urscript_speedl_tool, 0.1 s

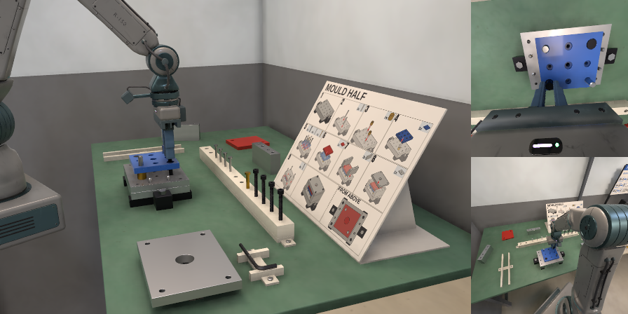R -171 303 1062, 0 100 1, -32 -1 95, 16. Base. Camera 1263, -1 29 96, 100 3 0

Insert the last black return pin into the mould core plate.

speedl(in_tool([0.002, 0.002, 0.029, 0.00, 0.00, 0.00]), a=5)
rq_move(255)
set_base([0.000, 0.000, 0.00])
